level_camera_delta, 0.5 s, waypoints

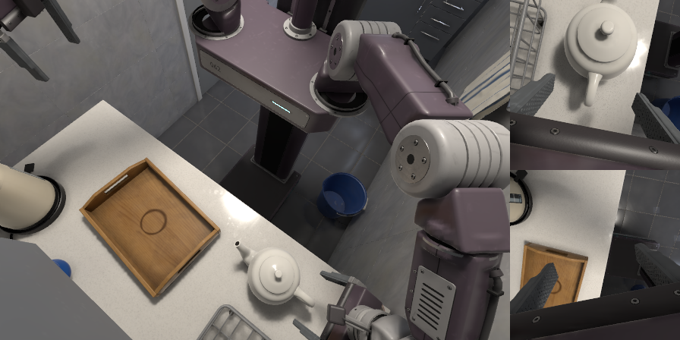R -408 398 445, 0 100 0, 24 0 97, 110. L 170 603 -41, -28 94 20, 59 0 81, 110. Camera 1659, 6 91 42, 100 -6 0

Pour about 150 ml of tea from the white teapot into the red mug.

R500500500 L496521502500500500451
